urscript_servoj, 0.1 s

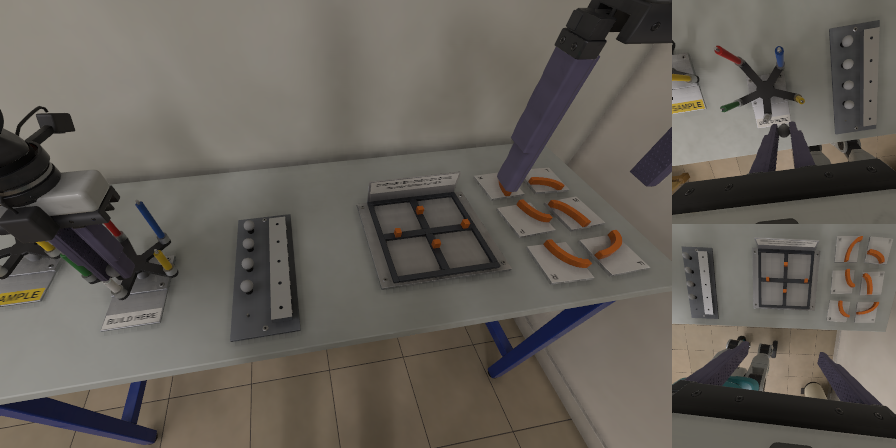R joints -24 130 51 111 131 -93 48, 360 -254 334, 0 0 -100, 0 -100 0, 128. L joints 118 64 -121 113 100 -80 50, 413 316 132, 0 -1 -100, 10 -100 1, 21. Torso joints 389. Base. Camera 148 -5 515, 66 -4 -75, -6 -100 0
servoj([-0.4251, 2.2761, 0.8978, 1.9333, 2.2850, -1.6268, 0.8423]) # right
rq_move(0) # right
servoj([2.0662, 1.1195, -2.1135, 1.9664, 1.7389, -1.4020, 0.8722]) # left
rq_move(214) # left
set_torso([0.389])
set_base([0.000, 0.000, 0.0000])

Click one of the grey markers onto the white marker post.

servoj([2.0696, 1.1674, -2.1086, 1.9192, 1.7251, -1.4383, 0.7876]) # left
rq_move(255) # left
